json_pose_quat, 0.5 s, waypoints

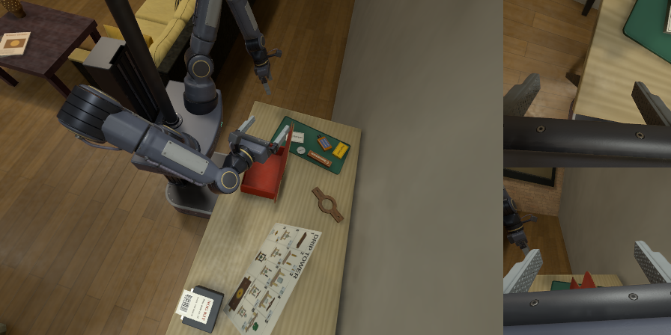R 402 -133 452, 37 93 -7, 89 -33 32, 110. L 356 339 125, 40 -13 -91, 9 -98 18, 110. Base. Camera 415 -535 1027, -5 41 -91, 98 21 4
{"right": {"position": [0.402, -0.133, 0.452], "rotation": [0.285, -0.529, -0.505, -0.619], "gripper": 0.110}, "left": {"position": [0.356, 0.339, 0.125], "rotation": [0.079, 0.975, 0.062, 0.201], "gripper": 0.110}, "base": [0.000, 0.000, 0.000]}

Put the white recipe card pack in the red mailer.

{"right": {"position": [0.401, -0.133, 0.453], "rotation": [0.285, -0.528, -0.506, -0.620]}, "left": {"position": [0.401, 0.289, 0.091], "rotation": [-0.030, 0.968, 0.018, 0.249]}}
